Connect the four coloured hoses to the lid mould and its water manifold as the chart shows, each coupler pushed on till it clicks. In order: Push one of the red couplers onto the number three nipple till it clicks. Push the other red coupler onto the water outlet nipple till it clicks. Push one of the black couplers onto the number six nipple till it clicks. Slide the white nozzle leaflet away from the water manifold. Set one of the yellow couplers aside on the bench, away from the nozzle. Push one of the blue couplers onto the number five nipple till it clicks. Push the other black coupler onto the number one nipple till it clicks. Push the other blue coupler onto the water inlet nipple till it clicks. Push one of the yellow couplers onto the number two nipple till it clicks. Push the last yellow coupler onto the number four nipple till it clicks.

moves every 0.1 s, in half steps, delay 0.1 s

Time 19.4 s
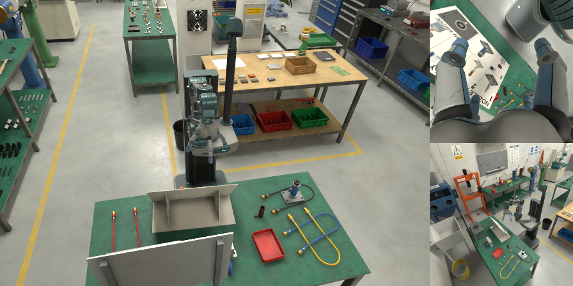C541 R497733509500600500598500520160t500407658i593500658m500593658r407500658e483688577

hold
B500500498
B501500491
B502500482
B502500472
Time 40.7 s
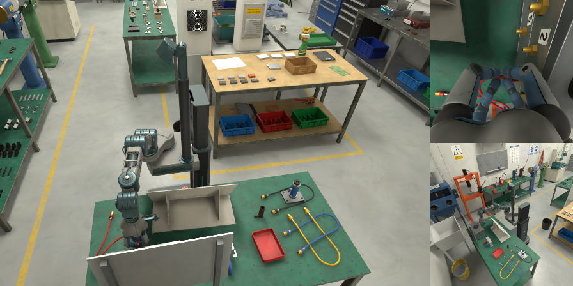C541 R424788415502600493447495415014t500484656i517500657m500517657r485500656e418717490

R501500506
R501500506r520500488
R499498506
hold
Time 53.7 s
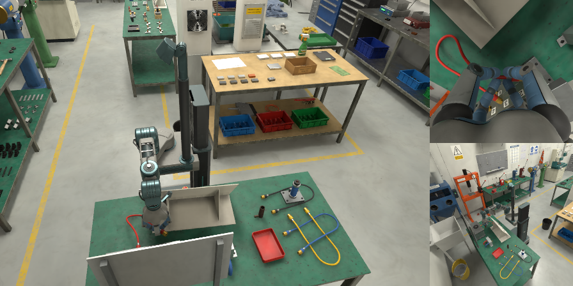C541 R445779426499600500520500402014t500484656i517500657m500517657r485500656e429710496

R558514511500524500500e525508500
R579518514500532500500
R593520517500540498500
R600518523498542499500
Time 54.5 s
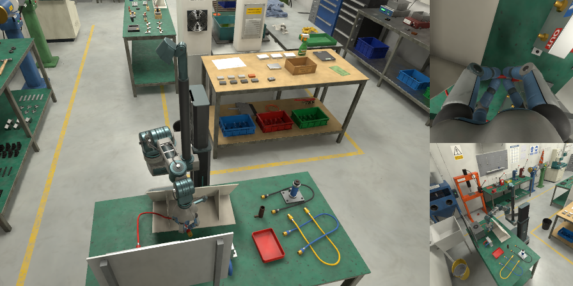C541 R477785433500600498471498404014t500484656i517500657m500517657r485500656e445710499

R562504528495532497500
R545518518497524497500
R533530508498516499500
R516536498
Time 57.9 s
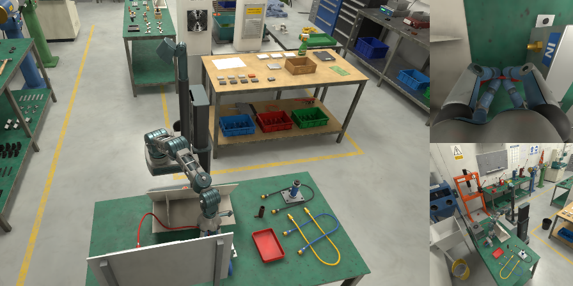C541 R501803433500600496446497416013t500485656i517500657m500517657r485500656e463723494

R504498481
R505498476
R504498474
R505500476
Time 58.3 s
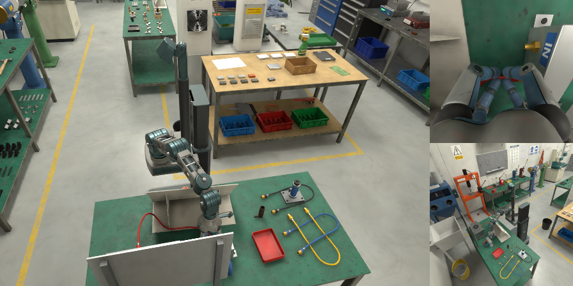C541 R502803431500600497446497416013t500485656i517500657m500517657r485500656e464725493

R506498474
R501502498500500500500
R500500498498500499500
hold
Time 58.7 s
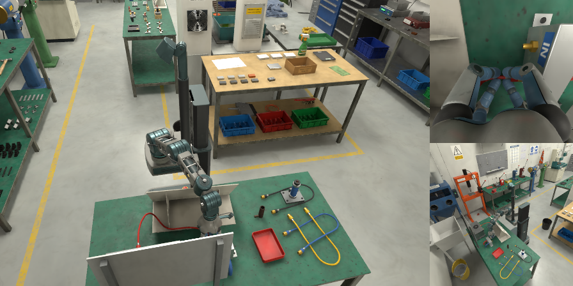C541 R502804431499600498446498416013t500485656i517500657m500517657r485500656e464725492

R501500496
hold
hold
R500498500498502499500
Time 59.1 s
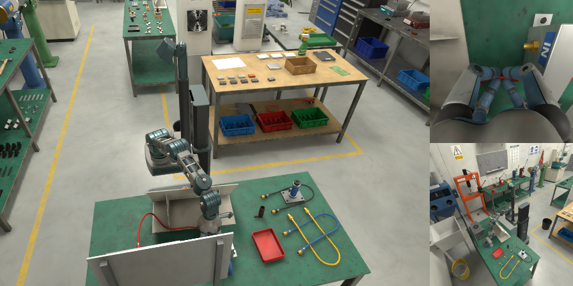C541 R501804431500600497447497416013t500485656i517500657m500517657r485500656e464725493

R499498502
R499498504498500499500
R498498507
hold
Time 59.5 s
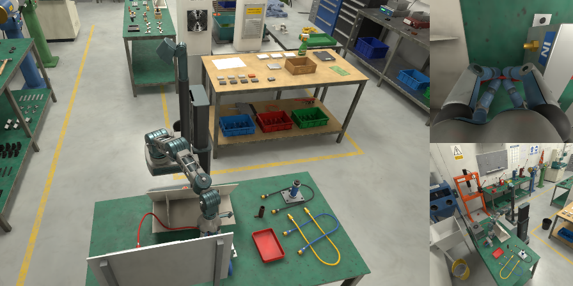C541 R501803431501600495446497416013t500485656i517500657m500517657r485500656e463723494

hold
R499500506
hold
hold
R500498502500500500500
hold
hold
hold
R500498500
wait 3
Rt500513493i477500486r520500488
Rt500507496i485500491m500485492r512500493
Rt500497499i499500497m500499497r499500498
Rt500490501i507500500m500508500r490500501
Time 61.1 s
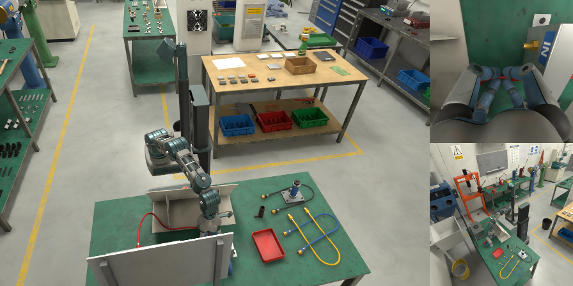C541 R501803431501600495446496416014t500485656i517500657m500517657r485500656e463723494

Rt500489502i508500501m500509501r489500502
Rt500490502i508500501m500509501r489500502
R500500502t500497500i507500501m500507501r491500502
Ri505500501m500505501
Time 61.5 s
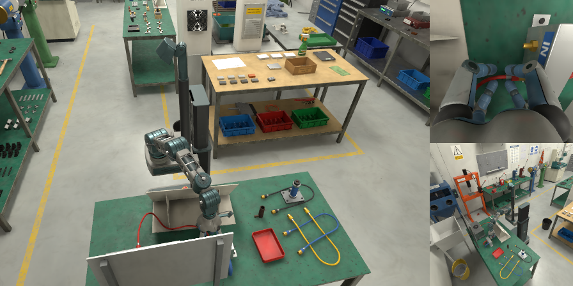C541 R501803431501600495446496416034t500473658i525500657m500526657r475500657e463723494

R499500502t500502500i501500500m500500501r500500501
R498498509i498500500m500498500r502500500
R496494517502500500500r503500500
R495480524
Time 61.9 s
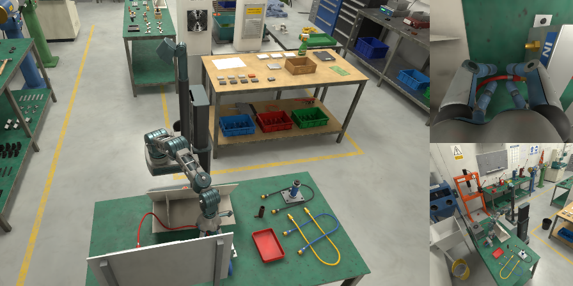C541 R501803433501600495446496416034t500475658i527500658m500527658r473500658e462722494

R494466526500502500500m500499500r501500500
R494454528500508502500
R493448522500514502500
R495448512500526502500
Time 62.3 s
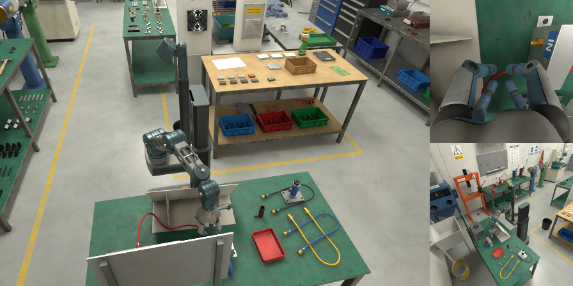C541 R500795438500600495443496418032t500475658i526500658m500526658r475500658e460716498

R497452503499536502500
R497462495497544503500
R498470490497550503500
R497476488495552503500
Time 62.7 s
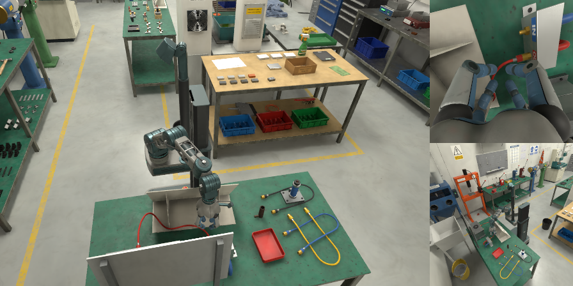C541 R499786438498600494423494437032t500475658i526500658m500526658r475500658e460712501

R498476490495552503500
R498476490495554503500
R497478488493552504500
R500482492492544502500
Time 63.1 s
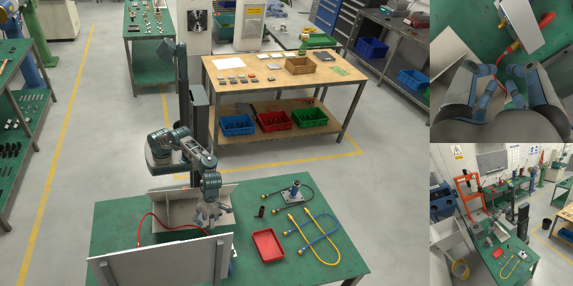C541 R498781435494600493404492472032t500475658i526500658m500526658r475500658e466713501

R499486496494534501500
R495490497497524503500
R500496498499514502500
R502500501499506502500
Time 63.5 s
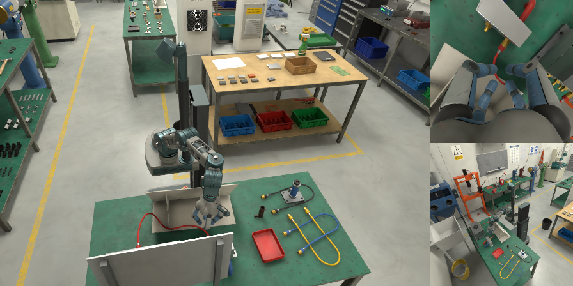C541 R498778434491599491401491495032t500475658i526500658m500526658r475500658e474714502

hold
hold
R500500502
hold
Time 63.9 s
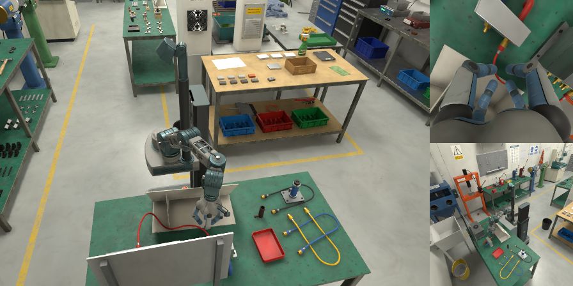C541 R498778434490599491401490496032t500475658i526500658m500526658r475500658e477715502

hold
B499500500
B494500500
B486500500
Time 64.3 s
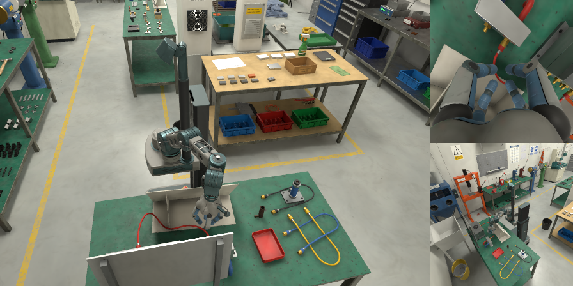C541 R498778434490599491401490496032t500475658i526500658m500526658r475500658e477714502

B476500500
B466500500
B458500500
B451500500
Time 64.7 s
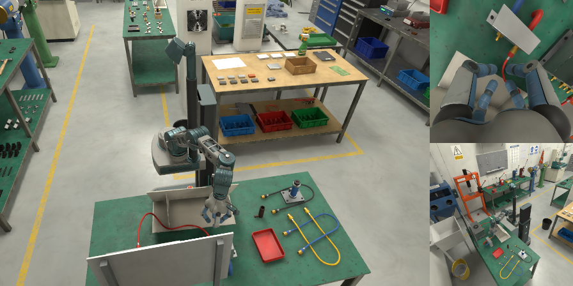C541 R510778436490599491401490496032t500475658i526500658m500526658r475500658e487714504

B444500500
B439500500
B435500500
B433500500
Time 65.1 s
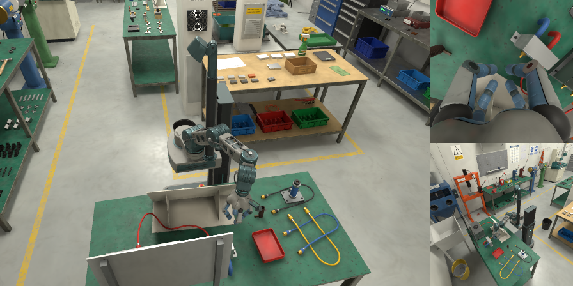C541 R535778442490599491401490496032t500475658i526500658m500526658r475500658e510714509

B433500499
B433500499
B435500499
B439500500
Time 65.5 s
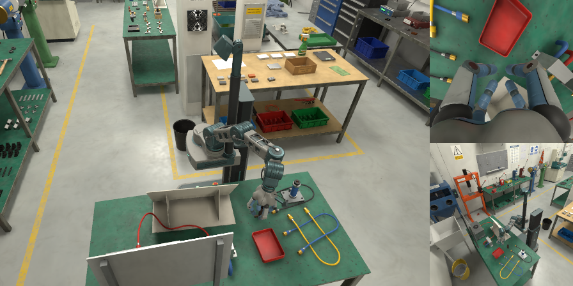C541 R564778448490599491401490497032t500475658i526500658m500526658r475500658e539714516

B444500500
B450500500
B457500500
B466500500
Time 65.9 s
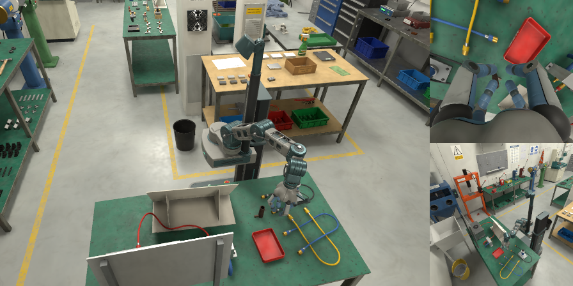C541 R587778453490599491401490497032t500475658i526500658m500526658r475500658e564714521

B475500500
B484500500
hold
hold
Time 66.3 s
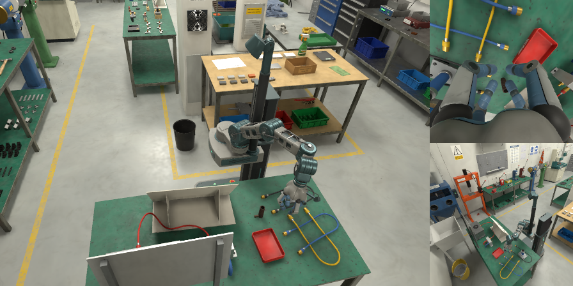C541 R597778455490599491401490497032t500475658i526500658m500526658r475500658e575714523

hold
hold
hold
R498506507499504502500
